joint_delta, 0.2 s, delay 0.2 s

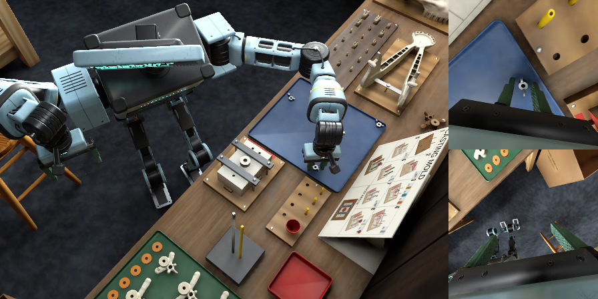R joints 30 131 36 109 138 -98 38, 380 -322 279, 0 0 -100, 0 -100 0, 110. L joints 129 54 -91 86 92 -93 8, 579 370 19, -1 0 -100, -40 -92 0, 33. Torso joints 278. Base. Camera 1021 -187 1201, -47 22 -85, 45 89 -1

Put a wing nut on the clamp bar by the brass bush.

L499503502503500504500467 B500500500
